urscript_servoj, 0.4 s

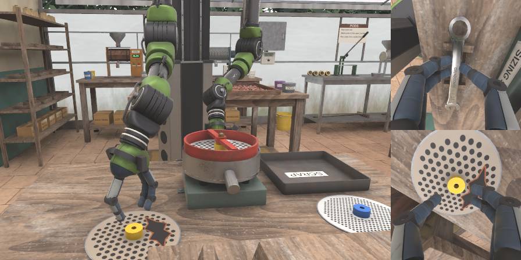R joints 35 16 53 -37 -42 -119, 467 -544 854, 0 0 -100, -28 96 0, 50, tips 0 -34 146, 12 33 147, -12 33 147. L joints -70 -4 70 -36 -39 -116, 237 -115 811, -4 -3 -100, 86 -51 -2, 11, tips 0 14 145, 12 -14 146, -12 -14 145. Torso joints 843. Base. Camera 1016 -774 1189, -78 57 -26, 59 81 0
servoj([0.6063, 0.2780, 0.9291, -0.6501, -0.7379, -2.0718]) # right
rq_move(155) # right
set_thumb([0.000, -0.034, 0.146]) # right
set_index([0.012, 0.033, 0.147]) # right
set_middle([-0.012, 0.033, 0.147]) # right
servoj([-1.2280, -0.0692, 1.2241, -0.6348, -0.6792, -2.0248]) # left
rq_move(233) # left
set_thumb([0.000, 0.014, 0.145]) # left
set_index([0.012, -0.014, 0.146]) # left
set_middle([-0.012, -0.014, 0.145]) # left
set_torso([0.843])
set_base([0.000, 0.000, 0.0000])

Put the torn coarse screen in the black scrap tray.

rq_move(154) # right
servoj([-1.2278, -0.0592, 1.1897, -0.6549, -0.6570, -1.9985]) # left
rq_move(255) # left
set_thumb([0.000, -0.007, 0.134]) # left
set_index([0.012, 0.003, 0.139]) # left
set_middle([-0.012, 0.008, 0.134]) # left
set_base([0.000, 0.000, 0.0003])
